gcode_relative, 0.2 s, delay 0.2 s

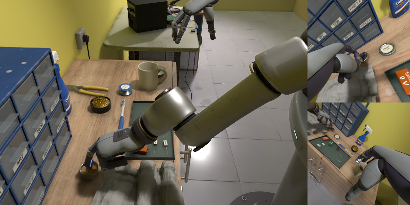R 517 0 239, 0 0 -100, 88 47 0, 106, tips 16 -12 136, 28 115 137, 5 116 138, -18 116 134. L 632 445 37, 13 5 -99, -92 -36 -14, 0, tips 36 -86 104, 29 -119 134, 6 -28 84, -11 -25 77. Camera 394 842 565, 25 -78 -58, -95 -30 0

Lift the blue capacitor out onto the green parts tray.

T2 G91 G1 X0.0 Y-0.1 Z3.0
